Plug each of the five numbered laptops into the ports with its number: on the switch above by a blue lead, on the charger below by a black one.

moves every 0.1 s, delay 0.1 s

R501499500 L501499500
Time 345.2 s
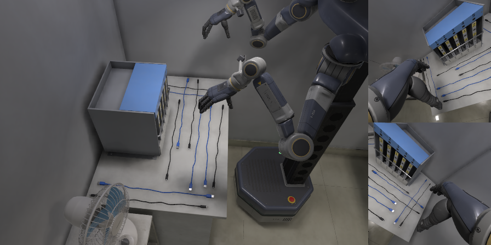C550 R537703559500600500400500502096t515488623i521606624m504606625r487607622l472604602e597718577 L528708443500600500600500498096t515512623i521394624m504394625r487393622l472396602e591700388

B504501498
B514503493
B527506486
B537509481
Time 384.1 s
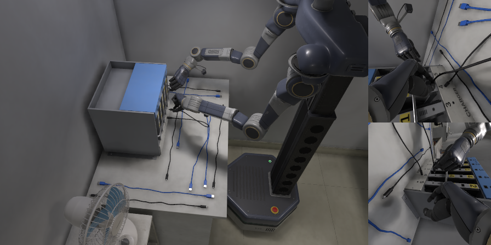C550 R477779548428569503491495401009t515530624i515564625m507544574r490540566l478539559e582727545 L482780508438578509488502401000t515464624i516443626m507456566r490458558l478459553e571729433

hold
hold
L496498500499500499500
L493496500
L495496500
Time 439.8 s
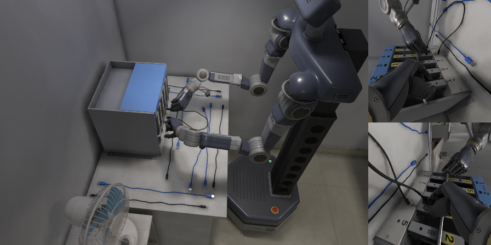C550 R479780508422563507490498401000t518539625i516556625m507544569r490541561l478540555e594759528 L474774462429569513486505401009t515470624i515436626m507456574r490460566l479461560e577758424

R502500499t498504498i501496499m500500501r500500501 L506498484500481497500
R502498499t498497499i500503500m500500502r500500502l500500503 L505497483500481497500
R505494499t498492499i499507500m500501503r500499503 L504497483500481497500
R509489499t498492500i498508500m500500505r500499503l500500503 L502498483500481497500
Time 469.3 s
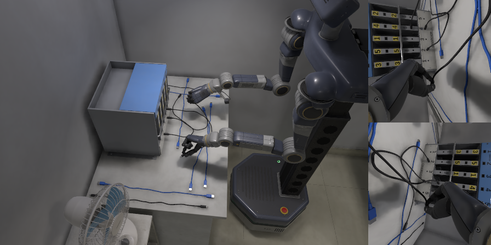C550 R502783526443566549434499425000t514536624i516557626m507545563r490543556l478542551e623761529 L495790444438570464554504416001t515465624i516443626m507456566r490458559l478460553e614761425

R487511500501482502500 L485500517501516500500
R486514500501482502500 L485501516501516500500
R485516499501481502500t502512497i502489497r500500499l500500499 L485501516500516500500
R484518497501481503500t501508498i501493498 L486501515500516501500
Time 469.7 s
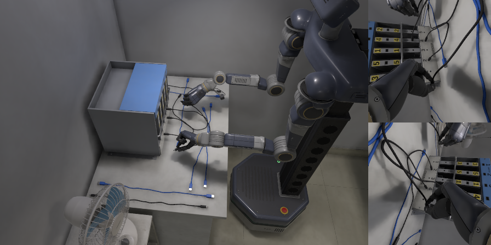C550 R494788526429564529461499408000t514536624i516557626m507545563r490543556l478542551e613760529 L487791454432571482529504404001t515465624i516443626m507456567r490458560l478460553e601760427

R484519495500484503500i501493498m500499502r500499501l501500501e473495500 L487501513501514501500
R485518493500486503500m500499503r500499502l501499502 L489501510501512500500
R488514492501489502500r500499503 L493500507500510500500
R491509494501493501500m500500502l500499502 L496500505500507501500
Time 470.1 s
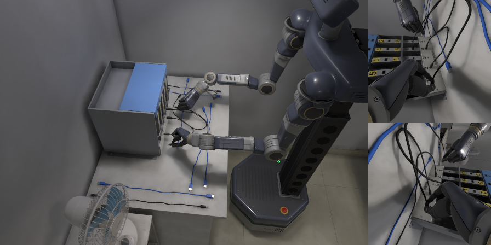C550 R487796523422561513481498402000t515536625i516558627m507544565r490542557l478541552e605758530 L481792459429570496511505401001t515465624i516443626m507456567r490458560l478460553e594759427

R496504496500496501500 L498499502
hold
hold
hold
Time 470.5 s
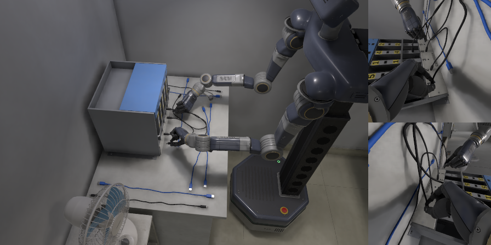C550 R484799522420560508488498401000t515536625i516558627m507544566r490542559l478540554e600757530 L480792461428570500505505400001t515465624i516443626m507456567r490458560l478460553e591758427

hold
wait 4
L502500500
hold
hold
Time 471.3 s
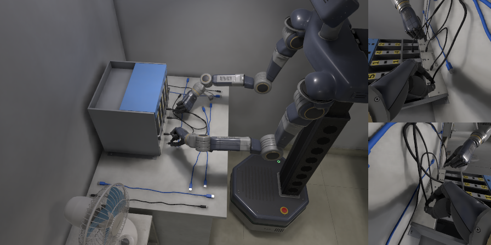C550 R484799522421560508488498401000t515536625i516558627m507544566r490542559l478540554e600757530 L480792461429570500505505400001t515465624i516443626m507456567r490458560l478460553e591758427

hold
R495498501500500501500t501510497i502491497
R491497502i502490497m500500499r500500499l501501499
R493498501500500501500
R498499500m500500498r500501498
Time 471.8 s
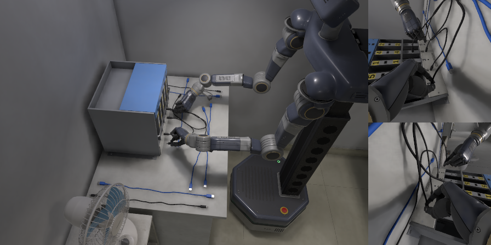C550 R482798522420559508488498401000t515536625i516558626m507544566r490542559l478541553e598756531 L480792461428570500505505400001t515465624i516443626m507456567r490458560l478460553e591758427

Rl500500499
hold
hold
hold
R501499500500500501500
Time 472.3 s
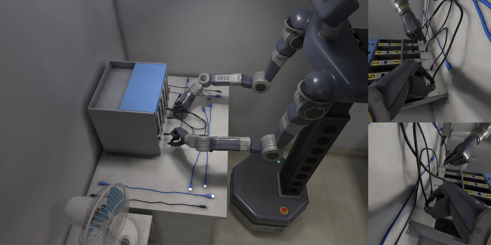C550 R482798522420559508488498401000t515536625i516558626m507544564r490543557l478541552e598756531 L480792461428570500505505400001t515465624i516443626m507456567r490458560l478460553e591758427

R501498500501500502500
R499498499
R498499499
R498499500
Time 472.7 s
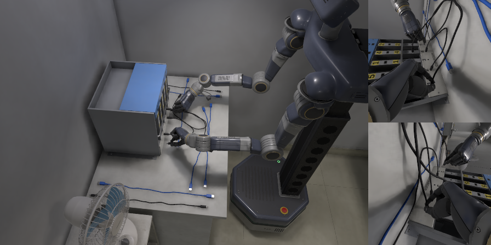C550 R481798522419558509488499401000t515536625i516558626m507544564r490543557l478541552e598756530 L480792461428570500505505400001t515465624i516443626m507456567r490458560l478460553e591758427

R498499501
R498499501
R497499501500499500500
R497499501500498500500t501512496i501489496m500500499
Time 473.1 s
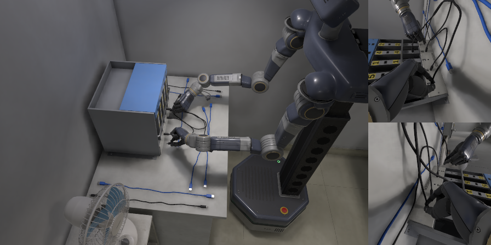C550 R480798522419558508489499401000t515536625i516558626m507544564r490543557l478541552e597756531 L480792461428570500505505400001t515465624i516443626m507456567r490458560l478460553e591758427

R496499502500498500500t501514496i501487496r500500499l500501499
R496499502500497501500t501515495i502486495
R496498502500497501500t501517494i503484494
R496498502500498500500t500518494i503482493m500501499
